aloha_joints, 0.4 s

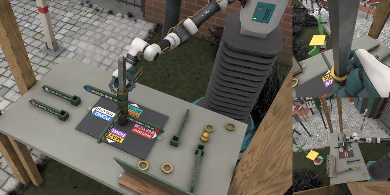R joints 39 38 66 24 -59 57, 623 -567 230, 48 29 -83, 51 -86 -1, 38, tips 14 10 114, 15 83 115, 6 44 67, -10 40 59, -22 40 53. Torso joints 344. Base. Camera 1486 -245 1187, -66 -16 -73, -28 96 4
[0.679, 0.665, 1.160, 0.424, -1.036, 1.000, 0.40, 0.014, 0.010, 0.114, 0.015, 0.083, 0.115, 0.006, 0.044, 0.067, -0.010, 0.040, 0.059, -0.022, 0.040, 0.053, 0.344, 0.000, 0.000, 0.000]

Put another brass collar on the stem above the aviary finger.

[0.679, 0.671, 1.173, 0.427, -1.046, 1.004, 0.41, 0.015, 0.010, 0.114, 0.015, 0.084, 0.115, 0.006, 0.044, 0.074, -0.010, 0.041, 0.064, -0.021, 0.039, 0.059, 0.344, 0.000, 0.000, 0.000]
